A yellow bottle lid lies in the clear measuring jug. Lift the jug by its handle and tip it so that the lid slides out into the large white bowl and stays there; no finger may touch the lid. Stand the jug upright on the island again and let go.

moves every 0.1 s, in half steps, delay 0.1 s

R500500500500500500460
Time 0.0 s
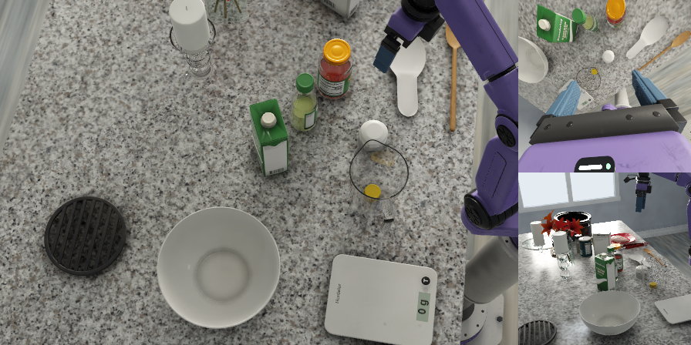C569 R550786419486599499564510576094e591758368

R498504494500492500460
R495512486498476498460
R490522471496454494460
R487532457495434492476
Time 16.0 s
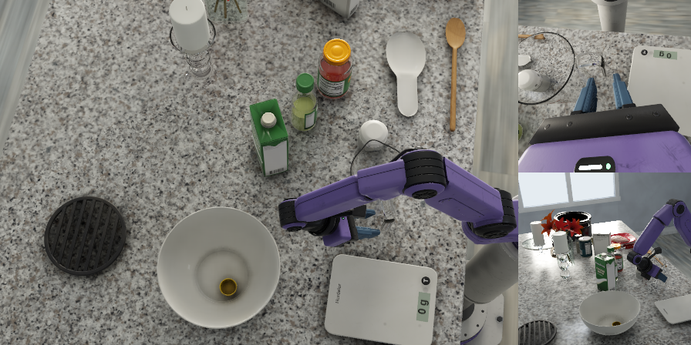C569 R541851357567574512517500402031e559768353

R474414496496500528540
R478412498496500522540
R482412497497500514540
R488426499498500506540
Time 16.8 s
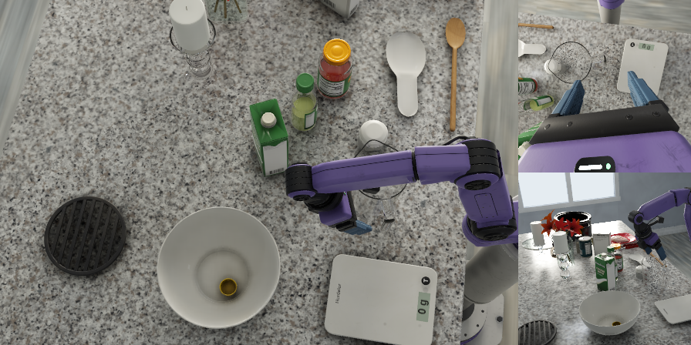C569 R533821356549587509518500402094e572761353

hold
hold
hold
hold
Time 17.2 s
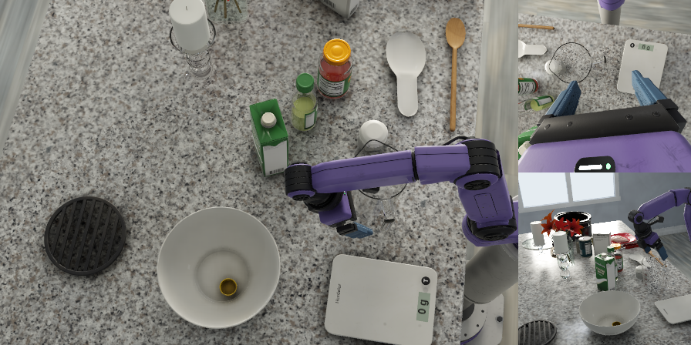C569 R533821356550586509517500402094e572762353

hold
hold
hold
hold
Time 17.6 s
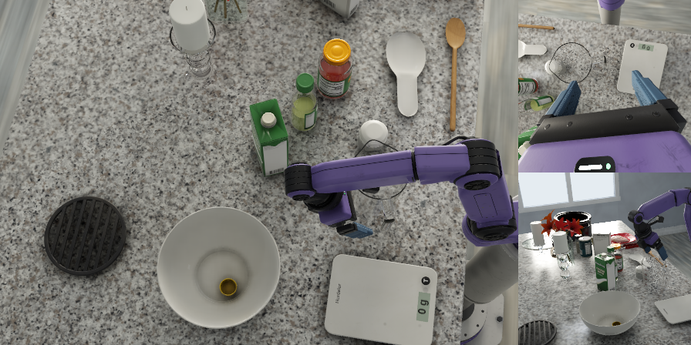C569 R533821356550586509517500402094e572762353

done
